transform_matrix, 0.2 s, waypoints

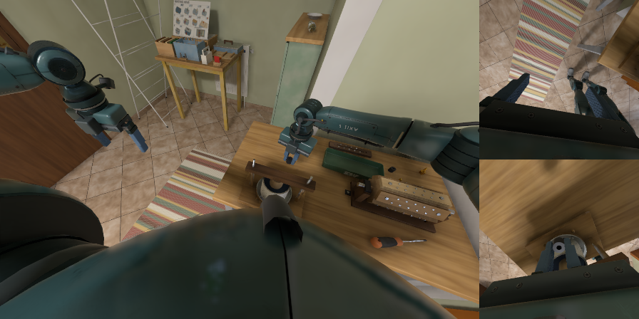R 510 -102 152, 0 0 -100, -45 -89 0, 21. L 349 394 302, 0 0 -100, 0 -100 0, 110. Base. Camera 103 14 629, 61 12 -79, 19 -98 0
right matrix: 0.893 -0.450 0.000 0.510 -0.450 -0.893 -0.005 -0.102 0.002 0.004 -1.000 0.152; gripper: 0.021
left matrix: 1.000 0.001 0.000 0.349 0.001 -1.000 0.000 0.394 0.000 0.000 -1.000 0.302; gripper: 0.110
base: 0.000 0.000 0.000

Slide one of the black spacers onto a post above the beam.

right matrix: 0.929 -0.370 -0.002 0.493 -0.370 -0.929 0.004 -0.065 -0.003 -0.003 -1.000 0.185; gripper: 0.016
